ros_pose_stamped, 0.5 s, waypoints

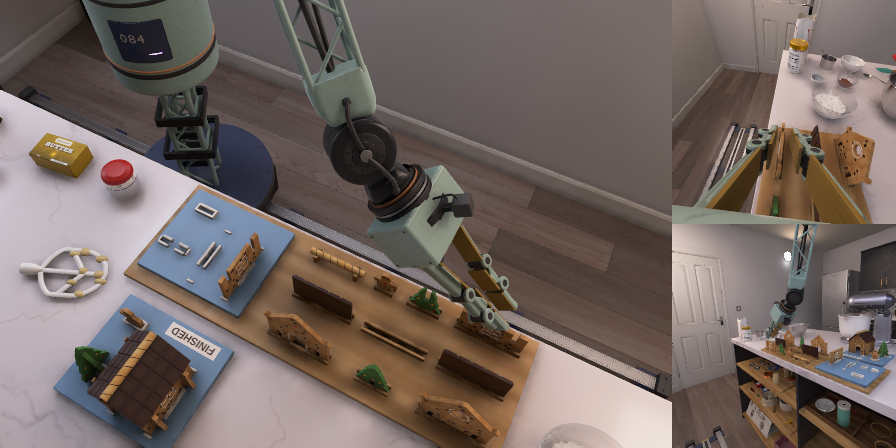R 901 680 119, 38 61 -69, 85 -53 0, 26. Base. Camera 1246 427 892, -55 2 -84, 4 100 0
pose: {position: {x: 0.9009, y: 0.6796, z: 0.1190}, orientation: {x: -0.803, y: -0.447, z: -0.345, w: 0.190}}
gripper: {position: 0.0258}
base: {forward: 0.0000, left: 0.0000, turn_left: 0.000}

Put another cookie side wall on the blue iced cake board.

pose: {position: {x: 0.9009, y: 0.6817, z: 0.0621}, orientation: {x: -0.798, y: -0.452, z: -0.346, w: 0.198}}
base: {forward: 0.0000, left: -0.0001, turn_left: 0.000}
